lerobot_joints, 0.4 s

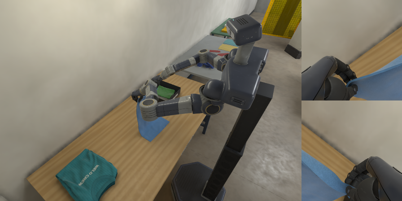R joints 32 79 -102 81 43 -55 68, 616 -125 1134, 5 0 -100, 100 1 5, 1, tips 14 40 123, 24 56 125, 6 57 125, -10 43 56, -22 42 51. L joints 31 81 -100 82 44 -58 67, 616 119 1152, 6 1 -100, -100 0 -6, 0, tips 15 -42 123, 23 -57 125, 6 -55 124, -10 -43 56, -22 -42 51. Torso joints 835. Base. Camera -24 888 1987, 43 -63 -64, -83 -56 0
{"right_j1.pos": 31.7, "right_j2.pos": 79.2, "right_j3.pos": -102.2, "right_j4.pos": 81.1, "right_j5.pos": 42.9, "right_j6.pos": -55.2, "right_j7.pos": 67.6, "right_grip.pos": 1, "right_thumb_x.pos": 14.1, "right_thumb_y.pos": 40.1, "right_thumb_z.pos": 123.1, "right_index_x.pos": 24.0, "right_index_y.pos": 55.5, "right_index_z.pos": 125.2, "right_middle_x.pos": 6.5, "right_middle_y.pos": 56.6, "right_middle_z.pos": 125.0, "right_ring_x.pos": -10.1, "right_ring_y.pos": 43.1, "right_ring_z.pos": 55.9, "right_little_x.pos": -21.9, "right_little_y.pos": 41.8, "right_little_z.pos": 50.7, "left_j1.pos": 31.0, "left_j2.pos": 80.6, "left_j3.pos": -100.1, "left_j4.pos": 82.3, "left_j5.pos": 44.1, "left_j6.pos": -58.1, "left_j7.pos": 67.2, "left_grip.pos": 0, "left_thumb_x.pos": 15.2, "left_thumb_y.pos": -42.2, "left_thumb_z.pos": 122.5, "left_index_x.pos": 23.1, "left_index_y.pos": -57.1, "left_index_z.pos": 124.9, "left_middle_x.pos": 5.6, "left_middle_y.pos": -54.8, "left_middle_z.pos": 124.4, "left_ring_x.pos": -9.8, "left_ring_y.pos": -43.4, "left_ring_z.pos": 55.7, "left_little_x.pos": -22.0, "left_little_y.pos": -42.1, "left_little_z.pos": 50.8, "t1.pos": 835.1, "forward.pos": 0.0, "left.pos": 0.0, "turn_left.pos": 0.0}

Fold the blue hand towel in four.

{"right_j1.pos": 26.0, "right_j2.pos": 73.5, "right_j3.pos": -103.9, "right_j4.pos": 66.7, "right_j5.pos": 34.0, "right_j6.pos": -44.4, "right_j7.pos": 70.3, "right_grip.pos": 0, "right_thumb_x.pos": 16.8, "right_thumb_y.pos": 55.6, "right_thumb_z.pos": 116.7, "right_index_x.pos": 21.8, "right_index_y.pos": 45.7, "right_index_z.pos": 121.3, "right_middle_x.pos": 5.7, "right_middle_y.pos": 48.1, "right_middle_z.pos": 120.8, "right_ring_x.pos": -10.0, "right_ring_y.pos": 42.7, "right_ring_z.pos": 55.9, "right_little_x.pos": -21.5, "right_little_y.pos": 41.6, "right_little_z.pos": 50.9, "left_j1.pos": 25.8, "left_j2.pos": 74.8, "left_j3.pos": -101.8, "left_j4.pos": 68.2, "left_j5.pos": 35.9, "left_j6.pos": -47.2, "left_j7.pos": 68.4, "left_grip.pos": 0, "left_thumb_x.pos": 16.6, "left_thumb_y.pos": -53.1, "left_thumb_z.pos": 118.5, "left_index_x.pos": 22.1, "left_index_y.pos": -51.5, "left_index_z.pos": 122.5, "left_middle_x.pos": 5.9, "left_middle_y.pos": -49.3, "left_middle_z.pos": 122.0, "left_ring_x.pos": -9.9, "left_ring_y.pos": -43.7, "left_ring_z.pos": 55.5, "left_little_x.pos": -21.4, "left_little_y.pos": -41.3, "left_little_z.pos": 51.2, "t1.pos": 834.8, "forward.pos": 0.0, "left.pos": 0.1, "turn_left.pos": 0.0}
